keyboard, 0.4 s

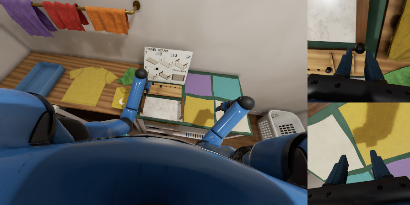R 489 696 270, 8 98 18, -92 0 40, 50. L -70 707 442, 2 100 7, -96 0 29, 30. Base. Head 8 64. Camera 824, 0 90 44, 100 0 0

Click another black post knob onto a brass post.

L> d24 r2 w54 e5
